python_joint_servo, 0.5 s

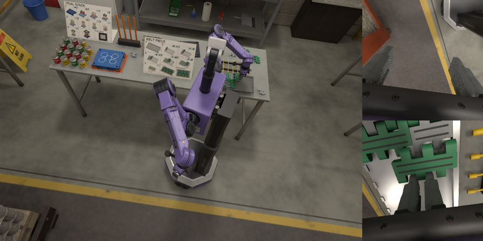R joints 129 62 -98 115 104 -68 6, -134 -563 82, -1 0 -100, 27 -96 0, 13. L joints 148 -8 -123 136 48 -84 53, -7 472 356, 0 0 -100, -29 -96 0, 94. Torso joints 828. Base. Camera -75 850 1525, 14 -49 -86, -92 -38 7
right.servo_j([2.251, 1.089, -1.710, 2.001, 1.808, -1.185, 0.108])
right.gripper.move(0.013)
left.servo_j([2.586, -0.142, -2.148, 2.367, 0.832, -1.463, 0.929])
left.gripper.move(0.094)
torso.move(0.828)
base.move(0.000, 0.000, 0.000)

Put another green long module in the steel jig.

right.servo_j([2.254, 1.110, -1.714, 1.983, 1.812, -1.189, 0.106])
right.gripper.move(0.000)
